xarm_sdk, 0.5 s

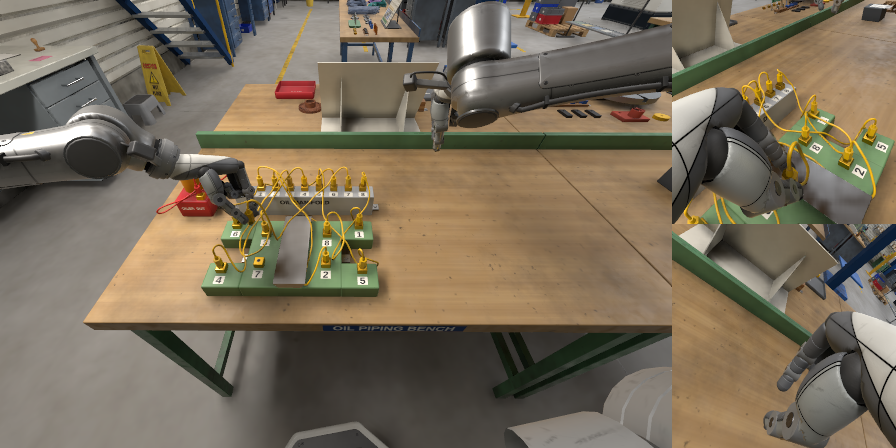R 634 -312 245, 1 -12 -99, 94 -33 5, 12, tips 15 30 134, 16 70 135, 7 47 80, -11 43 71. L 527 99 183, -36 -37 -86, -71 70 0, 2, tips 16 -36 135, 17 -60 137, 7 -49 68, -11 -47 60. Base. Head -9 46. Camera 135 -12 535, 69 -11 -72, -15 -99 0
right.set_servo_cartesian([633.9, -311.8, 244.9, 176.9, 6.4, 70.3])
right.set_gripper_position(99)
right.move_thumb(15.2, 30.4, 134.1)
right.move_index(16.5, 70.5, 135.4)
right.move_middle(6.9, 46.8, 80.1)
right.move_ring(-10.7, 43.5, 71.3)
left.set_servo_cartesian([527.2, 99.0, 182.5, 179.9, -31.1, -134.3])
left.set_gripper_position(19)
left.move_thumb(16.0, -35.8, 135.0)
left.move_index(17.3, -59.8, 136.5)
left.move_middle(6.7, -48.9, 67.9)
left.move_ring(-11.0, -47.2, 60.3)
base.move(0.0, 0.0, 0.0)
head.move(-8.7, 45.9)

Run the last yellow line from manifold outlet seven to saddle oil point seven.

right.set_servo_cartesian([621.6, -352.7, 251.4, 179.5, 17.1, 78.5])
right.set_gripper_position(103)
right.move_thumb(15.4, 30.3, 134.1)
right.move_index(16.5, 71.3, 135.3)
right.move_middle(6.8, 46.6, 80.0)
right.move_ring(-10.7, 43.5, 70.6)
left.set_servo_cartesian([523.9, 96.4, 121.2, 180.0, -31.0, -134.3])
left.set_gripper_position(0)
left.move_thumb(11.0, -58.8, 127.0)
left.move_index(21.4, -37.7, 127.6)
left.move_middle(6.7, -48.8, 67.9)
left.move_ring(-11.0, -47.2, 60.4)
